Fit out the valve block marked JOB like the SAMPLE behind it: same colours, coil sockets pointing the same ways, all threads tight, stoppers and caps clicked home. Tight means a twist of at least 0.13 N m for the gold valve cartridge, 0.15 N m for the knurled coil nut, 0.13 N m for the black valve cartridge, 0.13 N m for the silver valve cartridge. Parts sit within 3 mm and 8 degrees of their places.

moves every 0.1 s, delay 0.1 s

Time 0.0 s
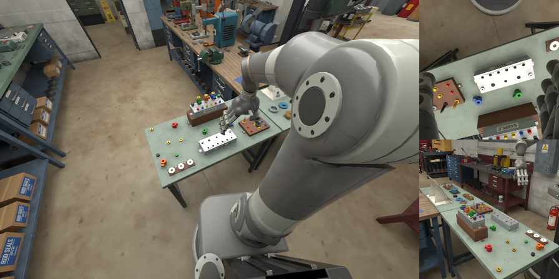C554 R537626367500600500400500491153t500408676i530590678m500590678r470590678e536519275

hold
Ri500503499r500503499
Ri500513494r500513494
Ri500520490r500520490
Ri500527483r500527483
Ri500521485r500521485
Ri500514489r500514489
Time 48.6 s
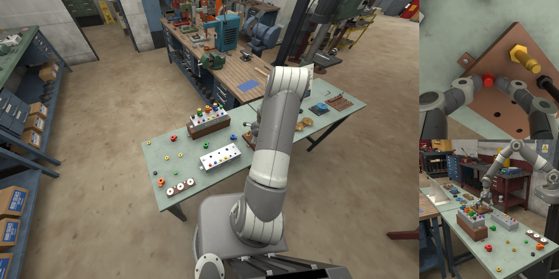C554 R579702400502600504536495593017t500479676i530624657m500518678r470624657e553556340

R500499500500499500500t500504500m500494500
Rt500500501m500499499
Rt500503499i500498501m500493497r500499501
Rt500507496i500494505m500487494r500493506
R500495500t500511495i500493506m500484493
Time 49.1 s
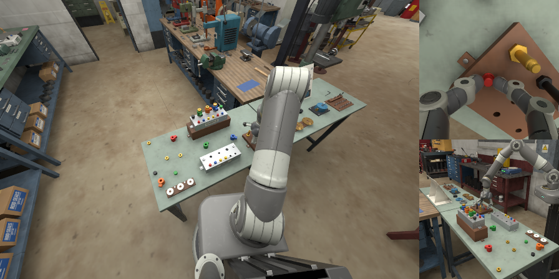C554 R579701400502600504535495594011t500480676i530623658m500515678r470624658e553556339

R499489500i500492506r500492506
R498477499i500492506m500485494r500492506
R496467496i500492506r500492506
R487462489500499500500i500492505r500492505
R477464482i500492505r500492505
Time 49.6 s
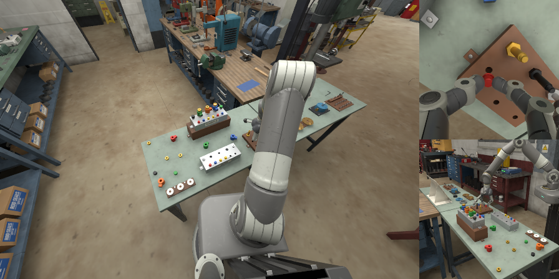C554 R577690399502600505535495594010t500481675i530611668m500514678r470611668e551550334

R467477475499498500500i500492505r500492505
R461492469499498500500i500492505r500492505
R459501468499498500500
R459503468499498500500
R458504468499498501500
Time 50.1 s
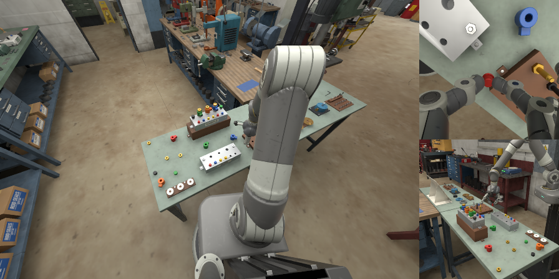C554 R558682384502600505531495595010t500481675i530600675m500514678r470600675e541537321

R458505468499498501500
R462506470499498500500
R467508474500498500500
R475511481
R484513488499499501500
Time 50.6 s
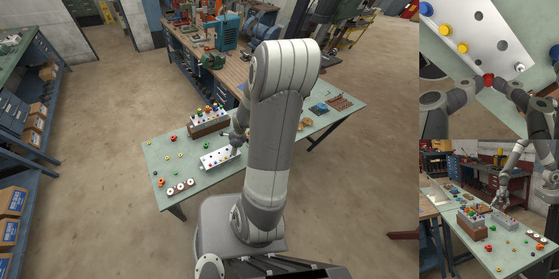C554 R537686368502600505528495596010t500481675i530599675m500514678r470599675e532532314

R493511495
R498507498
R500503499500500500500
hold
hold
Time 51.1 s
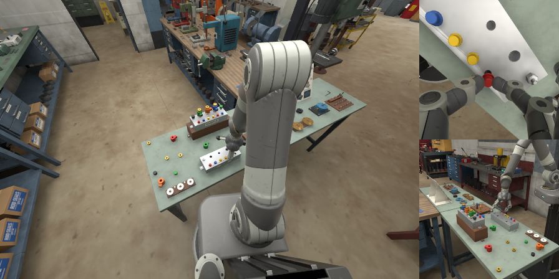C554 R534690365501600504527496596010t500481675i530599675m500514678r470599675e530533316

hold
R500502500
R499505501
R499505501
R500504500
R500504500
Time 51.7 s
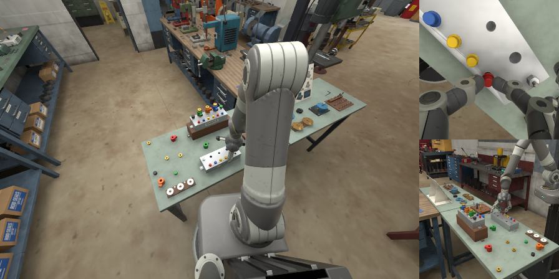C554 R534691366501600504527496596010t500481675i530599675m500514678r470599675e530534318

R500505500
R500505500
R500505500
R500503500
hold
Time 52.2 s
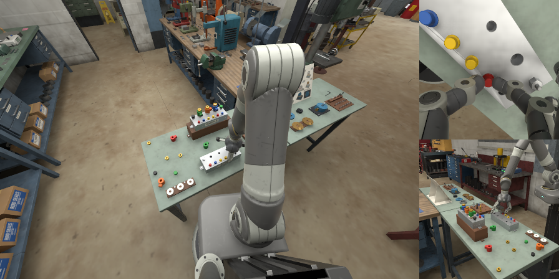C554 R534694366501600504527496596010t500481675i530599675m500514678r470599675e530536320

hold
Rt500505498m500492497
Rt500499500m500499500
R500499500t500498500m500501500
Rt500497500m500503500
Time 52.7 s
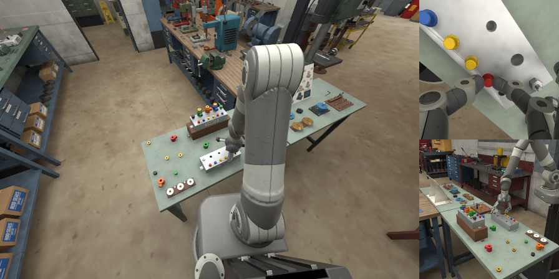C554 R534694366501600504527496596011t500481675i530599675m500515678r470599675e530536320

Rt500497500m500503500
hold
Rt500499500i500509494m500503500r500509494
Ri500515491m500503500r500514491
Ri500516490r500519487
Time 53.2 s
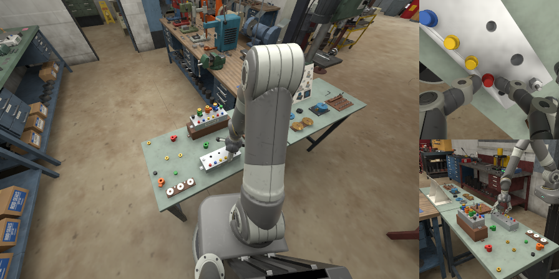C554 R534694366501600504527496596018t500477675i530601674m500518678r470601674e530536320

R500499500i500515489r500515489
R500497500r500511491
R500493500i500508493
R500491499r500504497
R499492497
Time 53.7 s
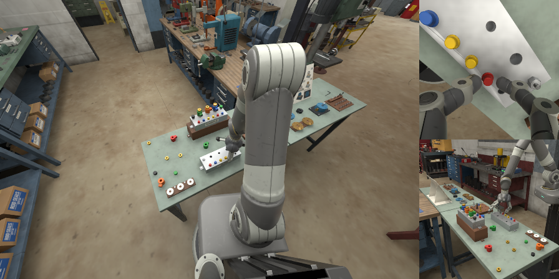C554 R534692366501600504527496596020t500477675i530622660m500521678r470622659e530535318

R498495493
R497498488
R497501489
R499506494
R500509499
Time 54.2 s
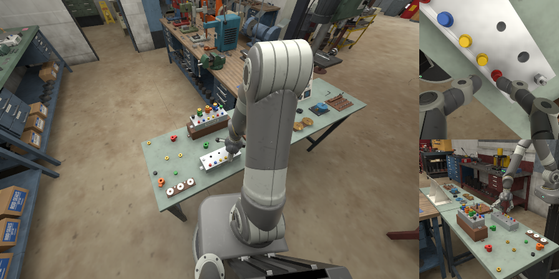C554 R533690362501600504527496596020t500477675i530624657m500521678r470625657e530533315

R500511500
R500512498m500502502
Rm500504503
Rm500505504
R499509497m500506505
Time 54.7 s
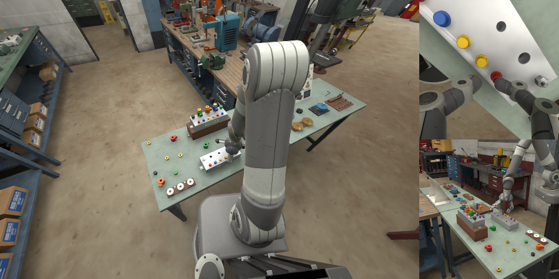C553 R533692362501600506527494596018t500477675i530624657m500518675r470625657e529534317

hold
R499505497t500498501m500509506
R499498497m500510506
R500493498m500510506
R501490501t500499500m500509504
R508488506m500500499
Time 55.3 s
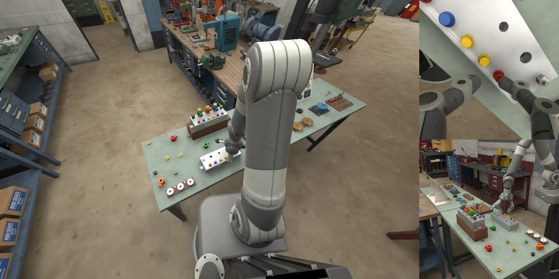C554 R533690361501600505527495596027t500476676i530624657m500526681r470625657e530532314

R520487514m500495497
R533490524m500495497
R542496530
R546500533
R547502533
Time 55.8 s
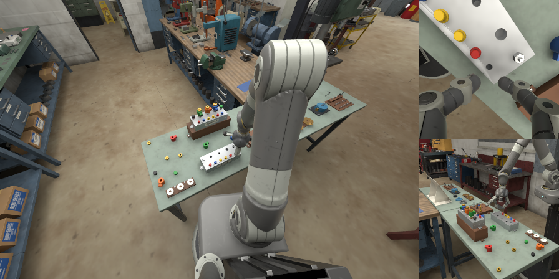C554 R546685371501600504527496596025t500475676i530624657m500524679r470625657e536533315

R547503533
R547503533
R547503533
R547503533
R547503533
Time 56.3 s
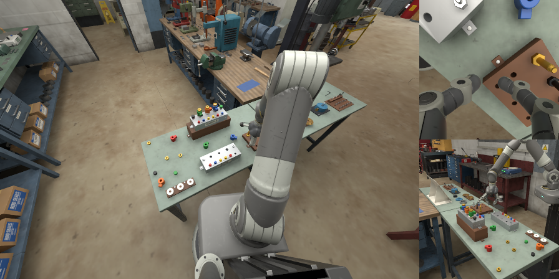C554 R572686389501600503527497596025t500475676i530624657m500523678r470625657e549542327

R546503533
R546504533
R547506533
R543511530
R537518526
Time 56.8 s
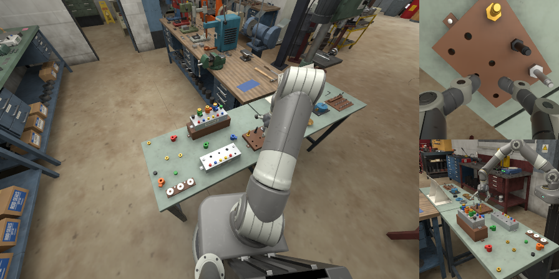C554 R598689408501600503527497596025t500475676i530624657m500523678r470625657e563557338

R526523519
R513525510
R503520503
R500513500
R499506500
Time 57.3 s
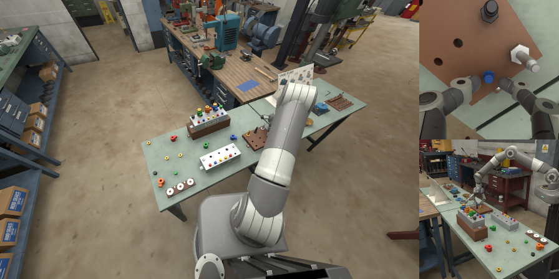C554 R610700416501600503527497596025t500475676i530624657m500523678r470625657e570572344

hold
hold
hold
R500500500t500505500m500494500
R500499500
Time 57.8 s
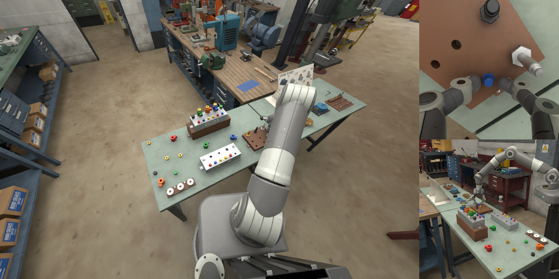C554 R610702416501600504527496596025t500476676i530624657m500523678r470625657e571573345

Rt500505500m500494500
R500500500500499500500t500505500m500494500
R500500500t500505500m500494500
Rt500501500m500498499
Rt500504498i500498501m500492496r500499501
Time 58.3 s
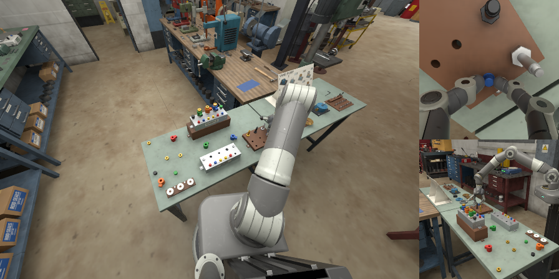C554 R610701416501600504526496596012t500481676i530624657m500516679r470625657e571573345

R500499500t500508497i500493506m500487494r500495504
R500495500t500511495i500492506m500483493r500491508
R499487500501499500500i500492506m500484494
R495475497i500492506r500492506
R489466492500500500500i500492505r500492506
